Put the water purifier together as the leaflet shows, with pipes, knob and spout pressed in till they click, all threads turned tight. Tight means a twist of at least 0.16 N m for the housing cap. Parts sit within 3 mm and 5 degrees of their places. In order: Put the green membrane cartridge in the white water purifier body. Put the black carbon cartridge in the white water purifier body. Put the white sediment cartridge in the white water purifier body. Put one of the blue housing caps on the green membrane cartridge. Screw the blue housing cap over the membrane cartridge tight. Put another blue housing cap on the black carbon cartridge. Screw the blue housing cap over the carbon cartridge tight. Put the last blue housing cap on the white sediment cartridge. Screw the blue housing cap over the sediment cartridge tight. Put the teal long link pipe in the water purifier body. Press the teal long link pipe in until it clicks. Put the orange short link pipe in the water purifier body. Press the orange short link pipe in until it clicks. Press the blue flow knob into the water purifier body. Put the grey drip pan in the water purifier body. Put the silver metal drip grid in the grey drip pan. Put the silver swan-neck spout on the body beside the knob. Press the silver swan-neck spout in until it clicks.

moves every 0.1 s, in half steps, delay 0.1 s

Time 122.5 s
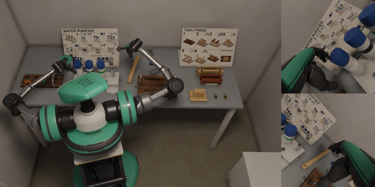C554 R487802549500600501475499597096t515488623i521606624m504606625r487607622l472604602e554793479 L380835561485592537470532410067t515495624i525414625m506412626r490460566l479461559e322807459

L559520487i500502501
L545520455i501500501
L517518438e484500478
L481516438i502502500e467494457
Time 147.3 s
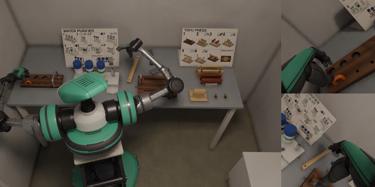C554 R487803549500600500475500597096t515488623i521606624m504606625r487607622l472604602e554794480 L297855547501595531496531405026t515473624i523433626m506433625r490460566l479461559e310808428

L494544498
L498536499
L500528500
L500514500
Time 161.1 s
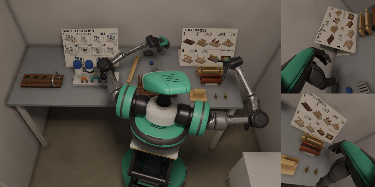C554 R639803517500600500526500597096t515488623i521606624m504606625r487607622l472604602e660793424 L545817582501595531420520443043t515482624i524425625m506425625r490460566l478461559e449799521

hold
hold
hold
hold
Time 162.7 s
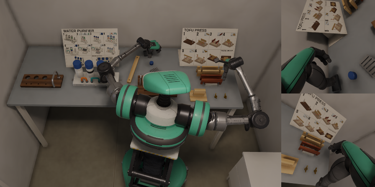C554 R638803516500600500526500596096t515488623i521606624m504606625r487607622l472604602e661793423 L529845602494593536406507466043t515482624i524425625m506425625r490460566l479461559e449807520

L491604510504518514500
L495568503503512509500
L500526500
hold
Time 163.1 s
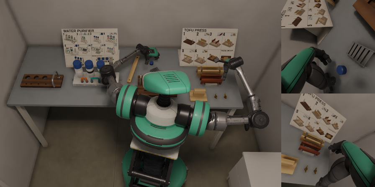C554 R638803517500600500526500596096t515488623i521606624m504606625r487607622l472604602e661794423 L527862604490591539403500476043t515482624i524425625m506425625r490460566l479461559e451814520

hold
hold
hold
L499522504
L498542508
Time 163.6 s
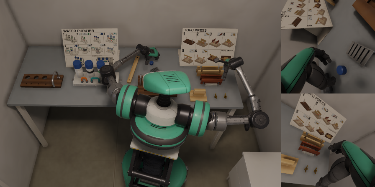C554 R638803517500600500526500596096t515488623i521606624m504606625r487607622l472604602e661794423 L527862604490591540403500476043t515482624i524425625m506425625r490460566l479461559e451814520

L498552506
L499542504
L500536500
L500526500
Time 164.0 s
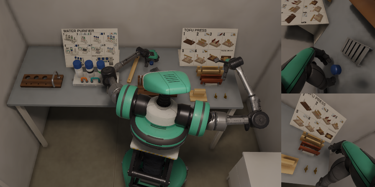C554 R638803517500600500526500596096t515488623i521606624m504606625r487607622l472604602e661794423 L527871605490591539403500476043t515482624i524425625m506425625r490460566l479461559e453817520

L498516499
hold
hold
hold
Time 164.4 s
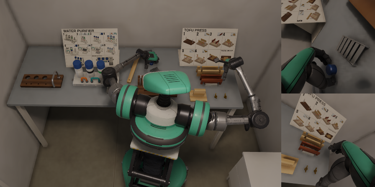C554 R638803516500600500526500596096t515488623i521606624m504606625r487607622l472604602e661794423 L527875605490591540403500476043t515482624i524425625m506425625r490460566l479461559e454819520

Lt500497500i500502500m500503500
Lt500495500i500504500m500505500
Li500504500m500505500
Lt500496500i500504500m500505500
Lt500496500i500504500m500505500
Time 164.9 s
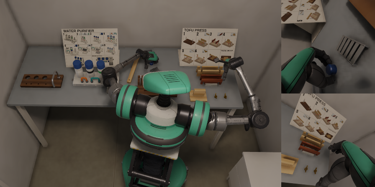C554 R638803516500600500526500596096t515488623i521606624m504606625r487607622l472604602e661794423 L527875605490591540403500476034t515478624i524428625m506429625r490460566l479461559e454819520

Li500504500m500505500
Lt500496500i500504500m500505500
Lt500501500i500505500m500501500
Lt500499500i499500500m500501499
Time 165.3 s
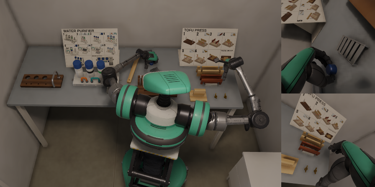C554 R638803516500600500526500596096t515488623i521606624m504606625r487607622l472604602e661794423 L527875605490591540403500476028t515476624i524432625m506434626r490460566l479461559e454819520

Lt501493498i499502499m500503498r500500499l500499499
Lt501486497i499503499m500506498r500500497l501500498
Li500505499l501499497
L500496500r500500497
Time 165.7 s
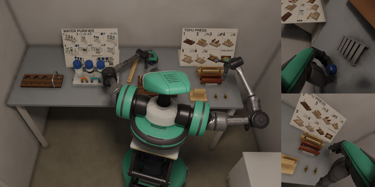C554 R638803516500600500526500596096t515488623i521606624m504606625r487607622l472604602e661794423 L527875605490591540403500476026t515474624i524432625m506435625r490460564l479461558e454819520

L500480500i499506499m500506498r500500497l501500497e497486503
L499460496r500500497l500500498
L486430479r500500497l500500498
L469414457t501491498i499504499m500505498r500500497l500500498
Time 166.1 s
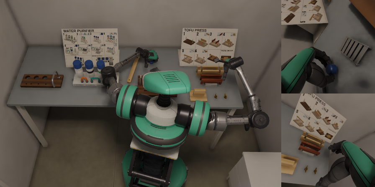C554 R638803517500600500526500596096t515488623i521606624m504606625r487607622l472604602e661793423 L526870604490591540403500476025t515474624i524433625m506435625r490460561l479460555e453817520

L446430431i499505499l500499498
L431462410t501489498m500506498r500499498l500499498
L423486397t501487497i499506498m500507498
L421490396i499507498r500499499l500499499
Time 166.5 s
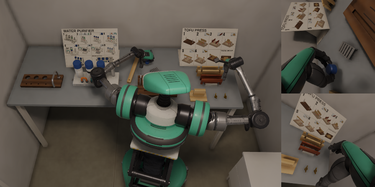C554 R638803516500600500526500596096t515488623i521606624m504606625r487607622l472604602e661793423 L516858590490591540403501476025t515474624i523433626m506435625r490460558l479460552e438811512

L416492399r499499499l500499499
L410490403
L402490411r499499499
L396490422498502501500
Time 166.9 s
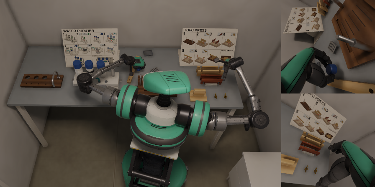C554 R638803517500600500526500596096t515488623i521606624m504606625r487607622l472604602e661794423 L499856570491591540403501476025t515474624i523433625m507435625r490459557l478458551e420804494

L388490434
L383492445e469446390
L377492456
L375490466
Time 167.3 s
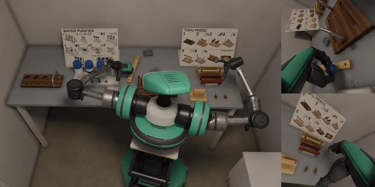C554 R638803516500600500526500596096t515488623i521606624m504606625r487607622l472604602e661793423 L476854558490591540403500476025t515474624i523433625m507435625r490458556l478458551e410792472

L373490471
L374494476
L383514479498502499500
L400534480
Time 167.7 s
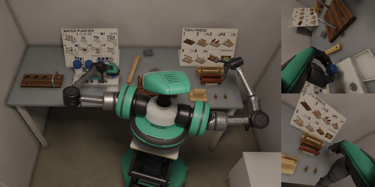C554 R638803516500600500526500596096t515488623i521606624m504606625r487607622l472604602e661793423 L451853552490591540403500476025t515474624i523433625m507435625r490458556l478458551e409787455

L439532488t500487497i500506499r500499499
L475514494
hold
L500498500
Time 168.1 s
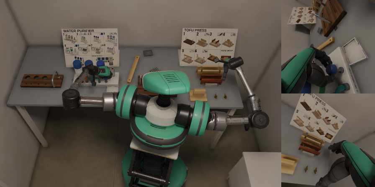C554 R638803516500600500526500596096t515488623i521606624m504606625r487607622l472604602e661793423 L440858550491592539403500476025t515474624i524433625m507435625r490457556l478458551e409788451

hold
L499504502498500499500t501479494i498510497m499511496r500500501
L496514505495500496500t502471490i498514496m499514494
L496522507493500496500t503471489i498514495r500499500
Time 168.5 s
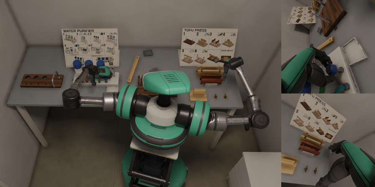C554 R638803516500600500526500596096t515488623i521606624m504606625r487607622l472604602e661793423 L440858550491592538403500476024t514474624i524433625m506435625r490458556l478458551e409788451

L496528505t503469488i498515495m499516493
L499528502t504470489
L501524498t503477493i498512497m500513495r500500499
L501520498t502479494i498511497m500512496
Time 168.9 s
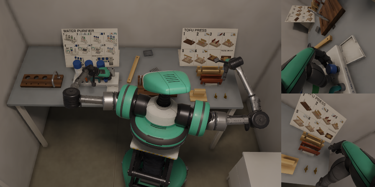C554 R638803517500600500526500596096t515488623i521606624m504606625r487607622l472604602e661793423 L440864551492593536403501476023t514473624i525434625m505436625r490457556l478458551e408789454

L499522498t503477493i498511497m500512495
L498520501t503478493
L496520499t503476492
L496522499t504473491i498513496m500513495
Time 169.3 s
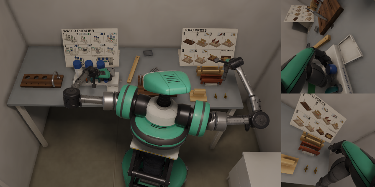C554 R639803516500600500526500596096t515488623i521606624m504606625r487607622l472604602e661793423 L440866551492593536403501476023t514473624i525434625m506436625r490457556l478458551e408790455

L496520501498500499500t505470489i497514495m500515494
L496518501t505469489i497515496
hold
Li498515496
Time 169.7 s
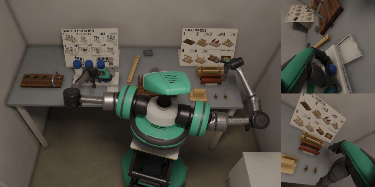C554 R639803516500600500526500596096t515488623i521606624m504606625r487607622l472604602e661793423 L440867551492593537403502476023t513473624i524434625m507436625r490457556l478458551e408790455

L496516501t503476493i498511497m499512496
L498504501t501492498i499504499m500504499
L499494502t500501500i500499500m500499500
L499492502t500501500i500499500
Lt500501500i500498500m500498500
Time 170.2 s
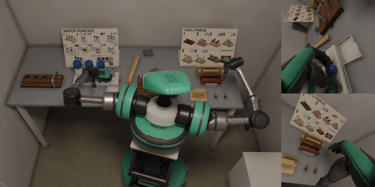C554 R638803516500600500526500596096t515488623i521606624m504606625r487607622l472604602e661793423 L440866551492593536403501476027t514475624i524433625m506434626r490457556l478458551e408790455

Lt500502500i500498500m500498500
L500492500t500505500i500495500m500493500r500501501l500501501
L500474500t501510500i500489500m500488500r500501502l501502503
L500448500498498499500t501514500i500485500m500484500r500502506l501502505
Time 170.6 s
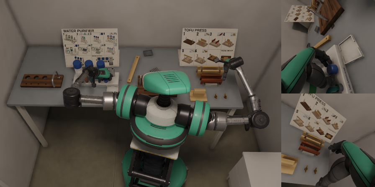C554 R638803516500600500526500596096t515488623i521606624m504606625r487607622l472604602e661793423 L440865551492593536403501476035t514478624i524428625m506429626r490458556l478459551e408790455

L500412500494494498500t501516500i500483500m500483500r500501504e502492480
L499386502490488497500t501517500i500482500m500483500r500503504
L495372509489484495500t500514500m500487500r500502503l500500502
L492372519487484494500r500501503
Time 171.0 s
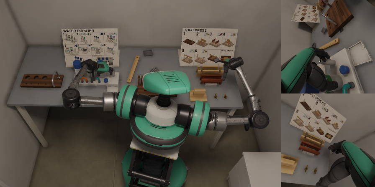C554 R638803516500600500526500596096t515488623i521606624m504606625r487607622l472604602e661794423 L439847551492595531404502471075t515498625i524406626m506408626r490460562l479461556e409788452

L486380538487484494500r500500502l500500502
L479390556487482494500r500500502
L469410580487482494500r500500502l500500502
L464432589489484495500r500499501
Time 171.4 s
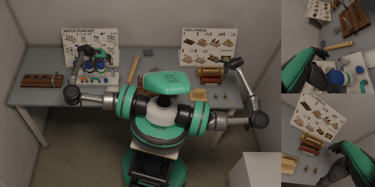C554 R638803516500600500526500596096t515488623i521606624m504606625r487607622l472604602e661793423 L436823560493597522409503459086t515504624i524403626m506403626r490461565l478461558e409787458

L476466564492490498500r500499501
L489488528
hold
hold
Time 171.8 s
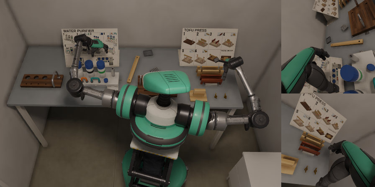C554 R638803517500600500526500596096t515488623i521606624m504606625r487607622l472604602e661794423 L432817570494598517411502454086t514504624i524403626m506403626r490460566l478461559e411792474

hold
hold
hold
hold
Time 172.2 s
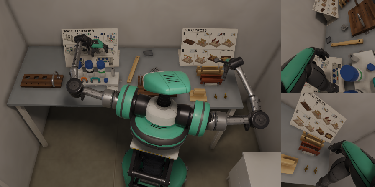C554 R638803516500600500526500596096t515488623i521606624m504606625r487607622l472604602e661793423 L432817570493598518411502454086t514504624i524403626m506403626r490460566l478461559e411792474

L502500501
hold
hold
hold
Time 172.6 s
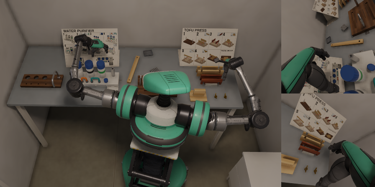C554 R638803516500600500526500596096t515488623i521606624m504606625r487607622l472604602e661793423 L432817570493598518411502454086t514504624i524403626m506403626r490460566l478461559e411792474

B501500496
B502501486
L500500500 B505502472
B507504457
B510505444
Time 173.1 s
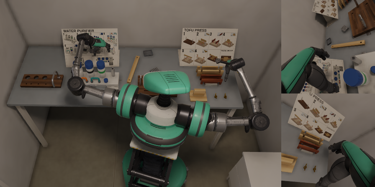C554 R641802513500600500530500595096t515488623i521606624m504606625r487607622l472604602e661793419 L438817574494598518410503457086t515504624i524403626m506403626r490460566l478461559e412792479

B511506433
B513506426
B513506421
B513506420
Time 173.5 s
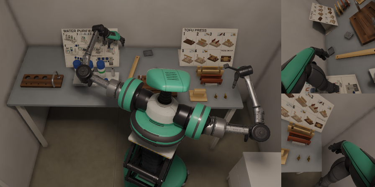C554 R654803498500600500546500589096t515488623i521606624m504606625r487607622l472604602e657793401 L464817594497598519404502474086t515504624i524403626m506403626r490460566l478461559e423792504

B513506423
B512506430
B510505439
B508504451
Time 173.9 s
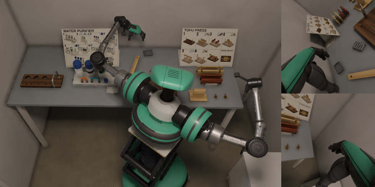C554 R666803476500600500564500577096t515488623i521606624m504606625r487607622l472604602e648793381 L500817610501598519400502495086t515504624i524403626m506403626r490460566l478461559e441792531

B506503465
B503501481
hold
hold
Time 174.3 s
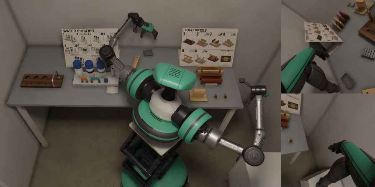C554 R670803464500600500572500570096t515488623i521606624m504606625r487607622l472604602e641793371 L519817615503598518400502505086t515504624i524403626m506403626r490460566l478461559e452792543

hold
hold
hold
hold
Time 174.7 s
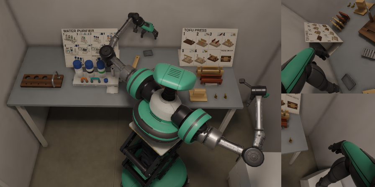C554 R669803463500600500572500570096t515488623i521606624m504606625r487607622l472604602e641793371 L519817614503598519400502505086t515504624i524403626m506403626r490460566l478461559e452792543

hold
L502534534496494501500
L504572568489488501500
L506602581485484500500
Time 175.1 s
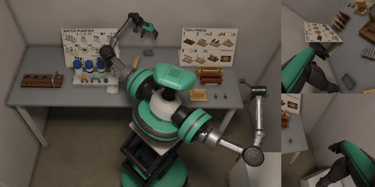C554 R669803463500600500572500570096t515488623i521606624m504606625r487607622l472604602e642793371 L519818616503598518400502504086t515504624i524403626m506403626r490460566l478461559e453792544

L505610571485484500500
L504616554487484500500
L503620539487482502500
L503624524487482502500
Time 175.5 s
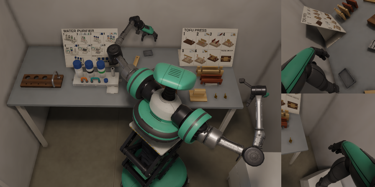C554 R670803464500600500572500570096t515488623i521606624m504606625r487607622l472604602e642794371 L520840630502600508400502493086t515504624i524403626m506403626r490460566l478461559e463799552

L502620515489484501500
L500580508494490500500
L499532504
L500502500
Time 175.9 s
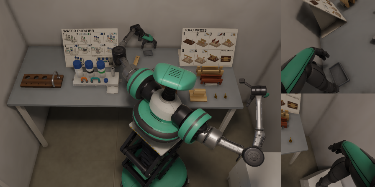C554 R669803464500600500572500570096t515488623i521606624m504606625r487607622l472604602e642794371 L520862634500600500401500483086t515504624i524403626m506403626r490460566l478461559e469805555

hold
hold
hold
hold
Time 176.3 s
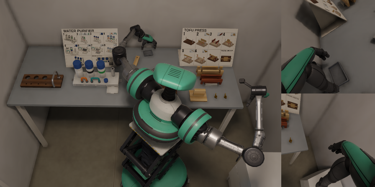C554 R669803463500600500572500570096t515488623i521606624m504606625r487607622l472604602e642793371 L521862634500600500402500483086t515504624i524403626m506403626r490460566l478461559e469805555

L498498499
hold
hold
hold
